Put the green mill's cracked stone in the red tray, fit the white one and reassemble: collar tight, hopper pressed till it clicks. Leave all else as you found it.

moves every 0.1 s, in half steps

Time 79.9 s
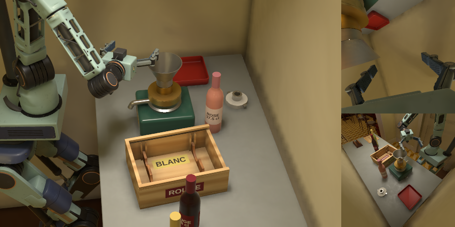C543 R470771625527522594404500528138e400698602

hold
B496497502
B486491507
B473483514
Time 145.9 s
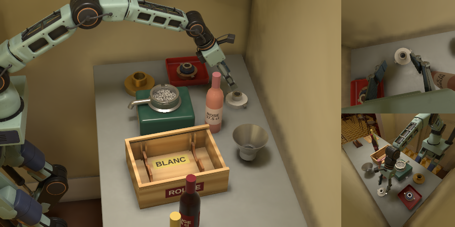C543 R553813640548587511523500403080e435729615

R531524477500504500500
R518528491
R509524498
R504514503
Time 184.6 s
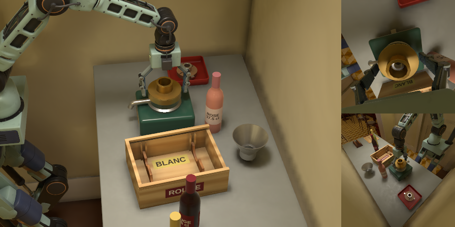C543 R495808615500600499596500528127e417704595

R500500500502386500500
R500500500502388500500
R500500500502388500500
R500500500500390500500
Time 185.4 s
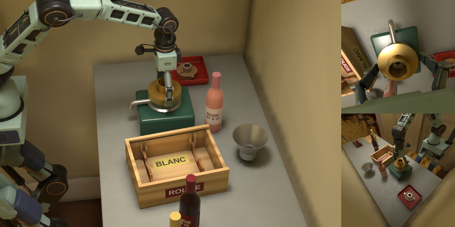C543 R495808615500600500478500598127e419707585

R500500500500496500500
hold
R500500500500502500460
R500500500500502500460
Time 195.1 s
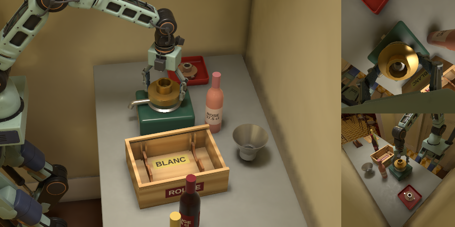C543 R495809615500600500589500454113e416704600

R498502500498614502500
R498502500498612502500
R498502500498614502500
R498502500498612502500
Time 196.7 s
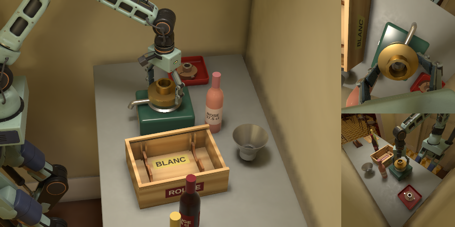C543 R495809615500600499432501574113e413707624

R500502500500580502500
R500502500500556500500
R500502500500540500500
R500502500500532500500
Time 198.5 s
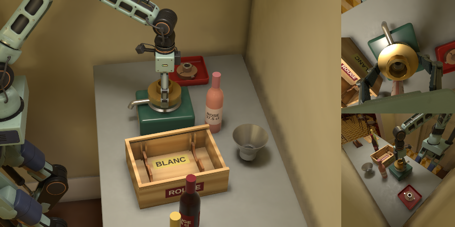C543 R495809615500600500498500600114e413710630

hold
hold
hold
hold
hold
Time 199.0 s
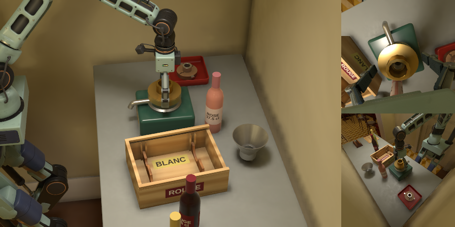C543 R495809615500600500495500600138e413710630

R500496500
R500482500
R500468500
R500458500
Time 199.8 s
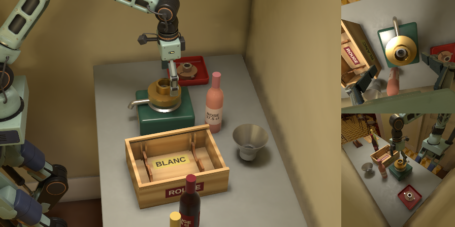C543 R500793611505600500474502597138e412707625

R572450450497422481500
R580458444492408478500
R582466444486400475500
R579474445480398476500
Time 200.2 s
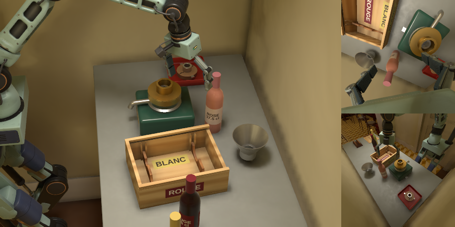C543 R518784599521598500418517555138e417707615

R577480445474398475500
R577488449470400476500
R577496449464400477500
R578506449458402476500
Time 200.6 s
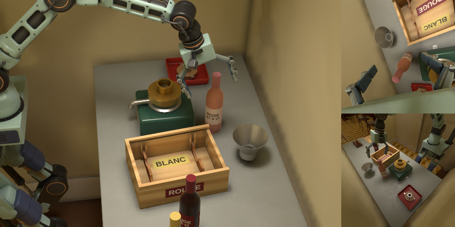C543 R534782587537593498409536478138e422709605

R578514449453404477500
R581524448449406478500
R580538450447410480500
R577556455444416482500
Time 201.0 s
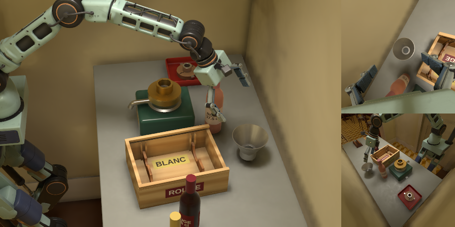C543 R552788575553585495454524414138e429716596

R568566464448428484500
R551570477459446488500
R535566488473464491500
R519550497487482494500
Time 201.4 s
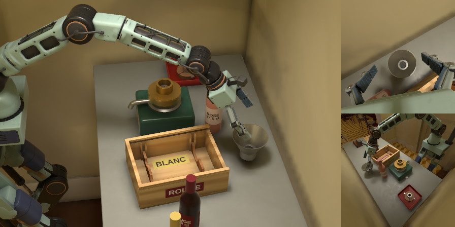C543 R562802571561579494489500401138e435725590

R508532501
R504514503500500500500
hold
hold
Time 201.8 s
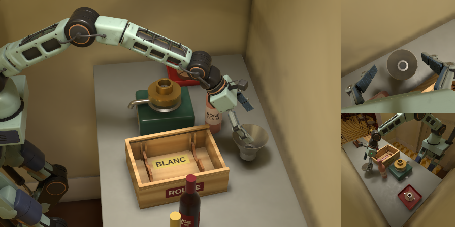C543 R563805571561579494490500401138e437727589

hold
hold
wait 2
R499512496500502500500
R501526492500504500500
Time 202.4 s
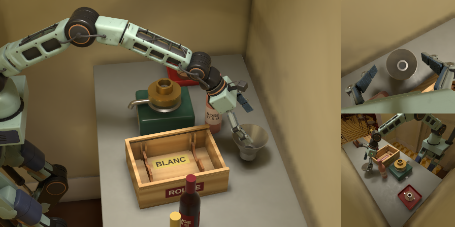C543 R563807570561579493489500401138e437727589

R506542491500504500500
R509548494500504500500
R509542496
R509530498
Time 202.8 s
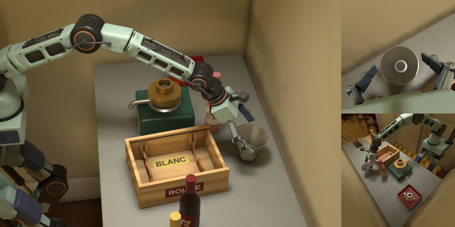C543 R565816569561579492486500401138e440733589

R504516499
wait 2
R498500500500500500460
R500500500500500500460
R500498500500500500460
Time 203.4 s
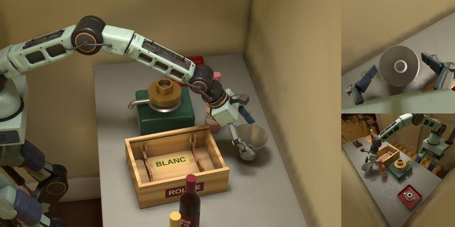C543 R565817569561579492486500401138e440734589

hold
R500500500
hold
R500500500500500500460
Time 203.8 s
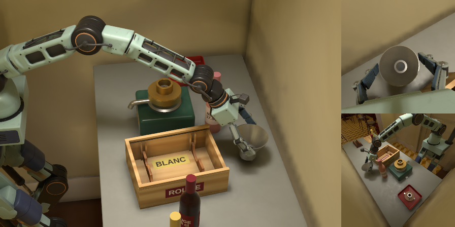C543 R565817569561579492487500401118e440734589

R500500500500500500460
R500500500500500500490
R500500500500500500490
R500500500500500500490
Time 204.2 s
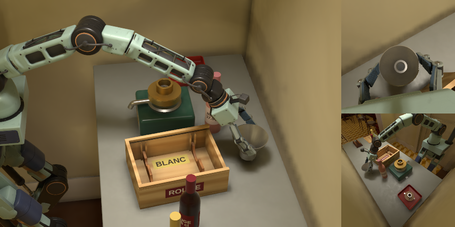C543 R565817569561579492486500401114e441734589

hold
hold
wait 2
R500488500
R500472500
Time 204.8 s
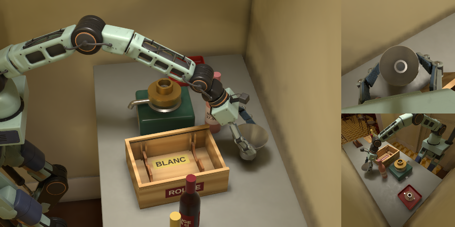C543 R565816569561579492486500401113e440734589

R496448499
R488426500500500498500
R473414501
R459408503498500498500
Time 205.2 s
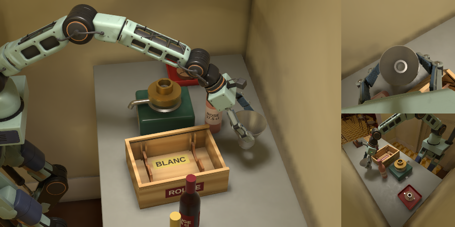C543 R561800569562578492486500401113e435725590

R448408507
R439412511500498498500
R434418514500498498500
R430424516500498498500
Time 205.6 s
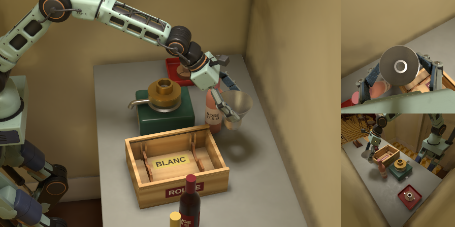C543 R547781572564576492488500401113e421708592

R427430523500498498500
R422434528500496498500
R420440534500494498500
R419448540500494500500
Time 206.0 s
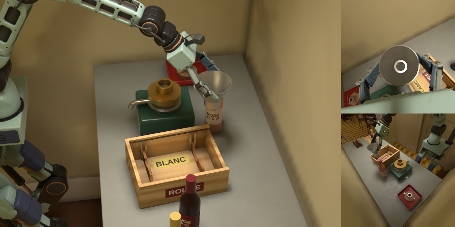C543 R530767578566575494491500400113e402695594

R418456548500492500500
R419466554500490498500
R419476562500488498500
R420486569500488498500
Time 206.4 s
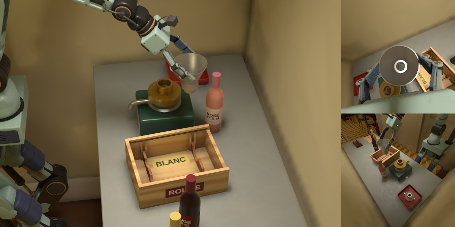C543 R512760591568573499499500400113e382687596

R425500574500486498500
R433512577500484498500
R441524577500482500500
R448534574500482500500
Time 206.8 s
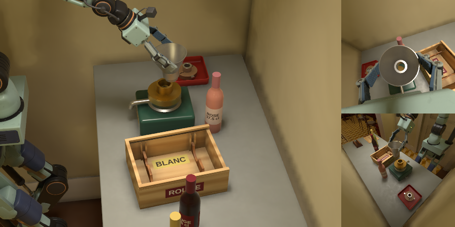C543 R498764607569572507511500401113e368684596

R463536556500486500500
R479534539500492500500
R492530521
R497524506
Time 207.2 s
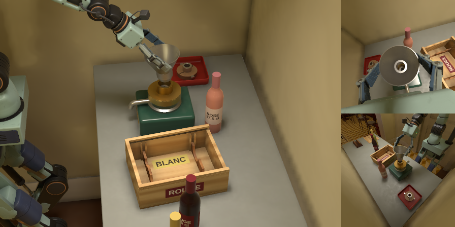C543 R494772615569572511516499401113e367684596

R498514500
R500504498500498500500
hold
R500498500
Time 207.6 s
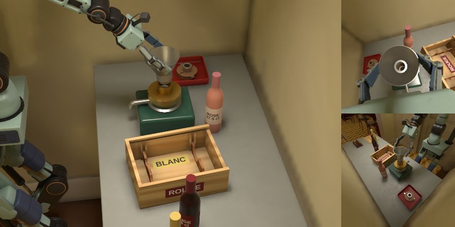C543 R494773615569572511517499401113e368684597

hold
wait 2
R502500500
R504504501502500502500
R502506500
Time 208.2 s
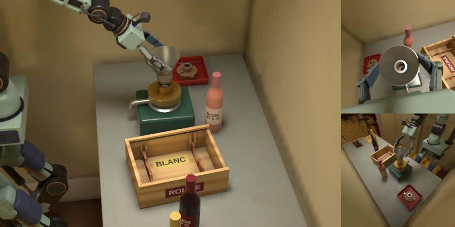C543 R494773615568572512517500401113e368684597

R500508500500500498500
R496508499
R496506499
R496502499
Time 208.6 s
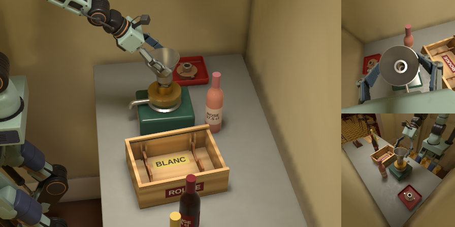C543 R494775615569572512517500401113e369684597

R494500499
R496500499
R502502500499500504500
R506502501499500508500
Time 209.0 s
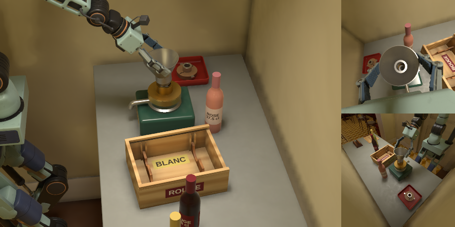C543 R493775615568572512517500401113e369684597

R508502501498500510500
R508504501498500510500
R508506501498500510500
R508510501499500508500
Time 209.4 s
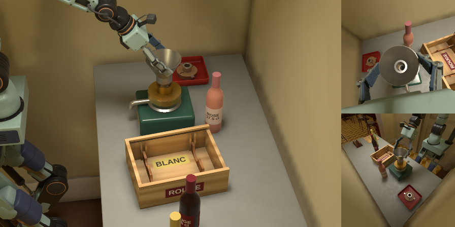C543 R495776615562578511517500401113e373685597

R506512501499500504500
R502516500499500504500
R502500500500500500500
R498500500
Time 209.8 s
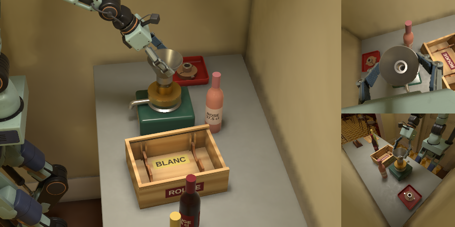C543 R496776615560579511517501401113e375685598

hold
hold
hold
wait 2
R498494500
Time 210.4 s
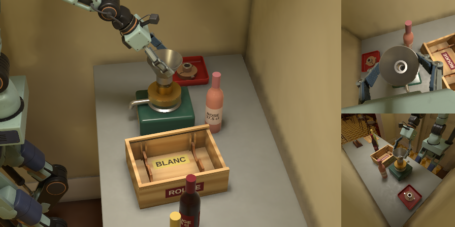C543 R496776615561579511517500401113e374685598

R498490500
R494486501501500496500
R490486500500500490500
R488486500500500488500
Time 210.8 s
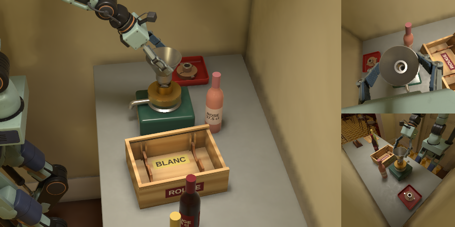C543 R495774615564576511517500401113e371685597

R490490498502500490500
R494496499
R498498498500500498500
hold
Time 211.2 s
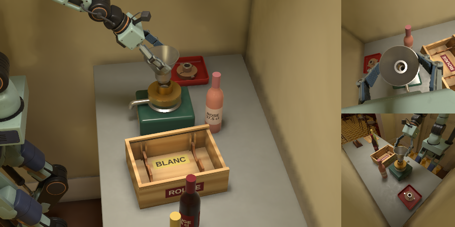C543 R494772615567573511517500401113e368684597

hold
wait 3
R500502500
R504506501500500498500
R506508501501500496500
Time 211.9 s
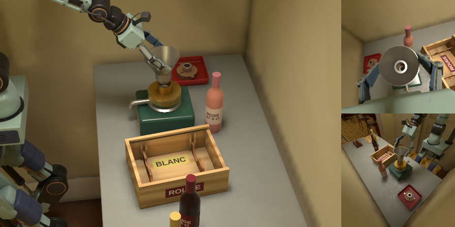C543 R494773615568573511517500401113e368684597

R502510500501500494500
R498508500
R496506499499500496500
R496504499
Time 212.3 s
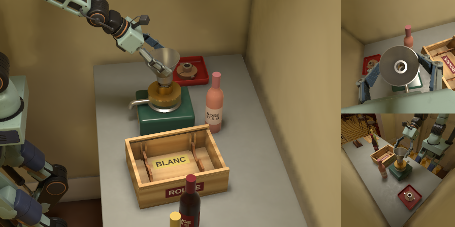C543 R494775615570570511517499401113e368684597

R496502499500500500500
R494502499
R496500499500500502500
R502500500499500506500
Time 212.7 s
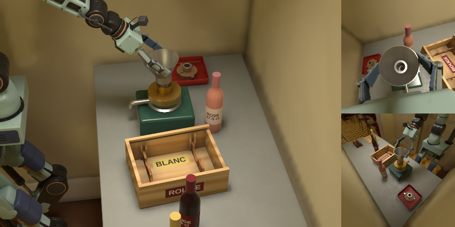C543 R493776615570571511517499401113e368684597

R508502501500500510500
R510504502500500510500
R508506501499500508500
R508506501499500508500
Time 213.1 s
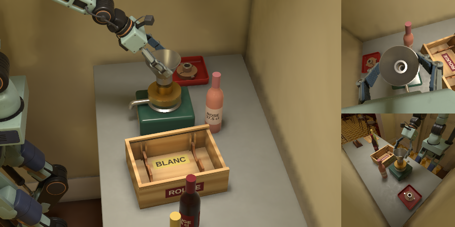C543 R495776615565576511517500401113e372685597

R508506499499500508500
R506508501
R502506500500500502500
R500504500
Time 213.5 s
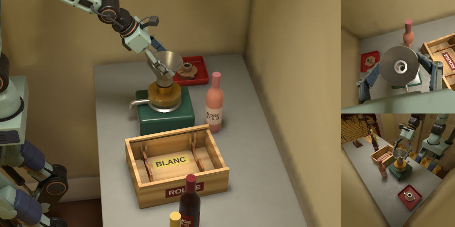C543 R496778615561578510517500401113e375685598

hold
hold
R500500500
R500504500
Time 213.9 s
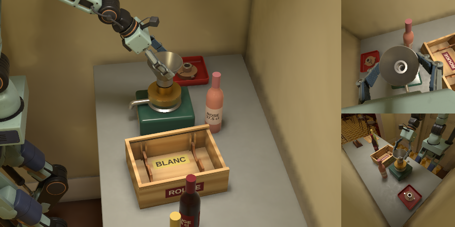C543 R496779615561578510517500401113e375685598

R500510500
R498512500
R498516500
R500520500
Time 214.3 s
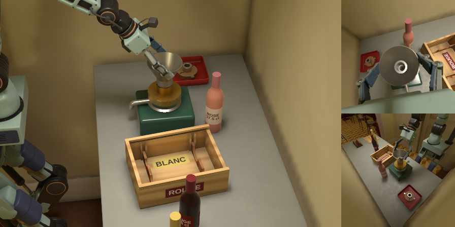C543 R496779615562577511517500401114e375685598

R502526500
R502532500
R500536500
hold
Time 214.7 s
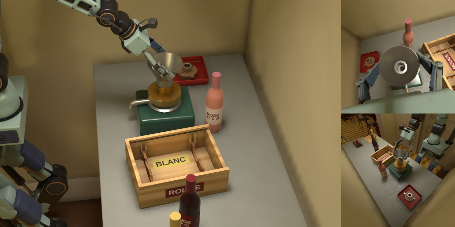C543 R496780615563577511517500401114e376685598

hold
hold
hold
R500522500
R500512500
